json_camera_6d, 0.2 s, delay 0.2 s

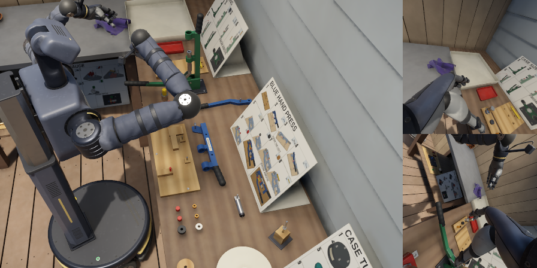R -233 -311 1521, 31 40 86, -64 -58 50, 96, tips 15 -12 123, 24 105 124, 6 106 125, -10 40 67, -22 39 60. L -402 -524 1667, 79 40 47, 12 65 -75, 96, tips 15 12 123, 21 -106 124, 4 -106 125, -13 -107 122, -28 -104 102. Base. Camera 1172, 1 -66 -75
{"right": {"position": [-0.233, -0.311, 1.521], "rotation": [-0.704, 0.706, -0.075, -0.638, -0.583, 0.504], "gripper": 0.096, "thumb": [0.015, -0.012, 0.123], "index": [0.024, 0.105, 0.124], "middle": [0.006, 0.106, 0.125], "ring": [-0.010, 0.040, 0.067], "little": [-0.022, 0.039, 0.060]}, "left": {"position": [-0.402, -0.524, 1.667], "rotation": [0.605, -0.645, -0.467, 0.120, 0.654, -0.747], "gripper": 0.096, "thumb": [0.015, 0.012, 0.123], "index": [0.021, -0.106, 0.124], "middle": [0.004, -0.106, 0.125], "ring": [-0.013, -0.107, 0.122], "little": [-0.028, -0.104, 0.102]}, "base": [0.000, 0.000, 0.000]}

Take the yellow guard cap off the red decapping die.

{"right": {"position": [-0.233, -0.311, 1.521], "rotation": [-0.704, 0.706, -0.075, -0.638, -0.583, 0.503], "gripper": 0.096, "thumb": [0.015, -0.012, 0.123], "index": [0.024, 0.105, 0.124], "middle": [0.005, 0.106, 0.125], "ring": [-0.010, 0.040, 0.066], "little": [-0.021, 0.039, 0.060]}, "left": {"position": [-0.403, -0.524, 1.667], "rotation": [0.604, -0.646, -0.467, 0.121, 0.653, -0.747], "gripper": 0.096, "thumb": [0.015, 0.012, 0.123], "index": [0.021, -0.106, 0.124], "middle": [0.004, -0.106, 0.125], "ring": [-0.013, -0.107, 0.122], "little": [-0.028, -0.104, 0.102]}, "base": [0.000, 0.000, -0.192]}
